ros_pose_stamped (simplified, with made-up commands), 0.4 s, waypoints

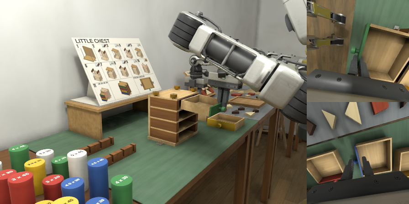R 609 -362 75, 0 0 -100, -100 2 0, 26. L 331 -38 152, 7 0 -100, 100 -3 7, 5. Base. Camera -13 825 383, 59 -77 -23, -80 -60 0
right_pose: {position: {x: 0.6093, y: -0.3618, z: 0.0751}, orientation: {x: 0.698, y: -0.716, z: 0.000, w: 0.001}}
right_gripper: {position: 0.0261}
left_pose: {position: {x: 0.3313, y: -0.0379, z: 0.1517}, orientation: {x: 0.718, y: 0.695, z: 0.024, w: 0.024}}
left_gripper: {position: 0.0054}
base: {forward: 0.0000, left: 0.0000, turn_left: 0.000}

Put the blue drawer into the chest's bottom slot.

right_pose: {position: {x: 0.6092, y: -0.3620, z: 0.0752}, orientation: {x: 0.698, y: -0.716, z: 0.000, w: 0.001}}
left_pose: {position: {x: 0.3411, y: -0.0349, z: 0.1492}, orientation: {x: 0.718, y: 0.695, z: 0.025, w: 0.024}}
left_gripper: {position: 0.0003}
